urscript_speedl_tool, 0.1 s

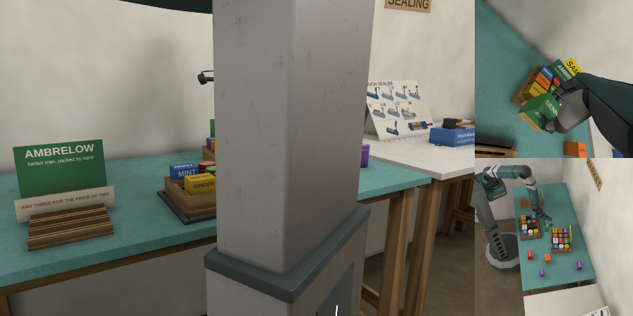R -18 153 1040, 17 98 3, -17 0 99, 42, tips 15 17 124, 21 74 125, 4 74 125. Base. Camera 322, 0 25 97, 100 0 0

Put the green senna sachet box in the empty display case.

speedl(in_tool([-0.114, -0.117, 0.025, 0.05, -0.01, 0.27]), a=5)
rq_move(184)
set_thumb([0.000, 0.000, 0.000])
set_index([0.000, 0.000, 0.000])
set_middle([0.000, 0.000, 0.000])
set_base([0.000, 0.000, 0.00])
